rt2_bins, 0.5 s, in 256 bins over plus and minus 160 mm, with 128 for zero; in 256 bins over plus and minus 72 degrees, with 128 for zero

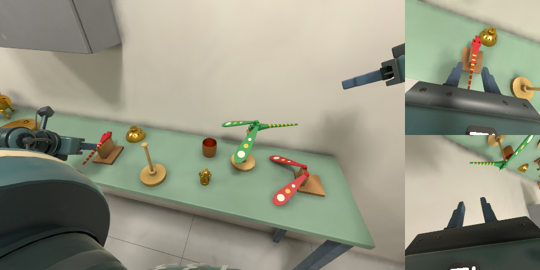R 640 -67 1123, 39 67 -63, -86 51 1, 36. L 275 593 895, 65 26 -71, 37 -93 0, 44. Base. Head 30 40. Camera 103 43 1296, 66 39 -64, 50 -86 0

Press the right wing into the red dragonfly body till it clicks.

0 128 128 128 128 128 128 171 154 136 98 128 128 128 154 128 128 128 128 128
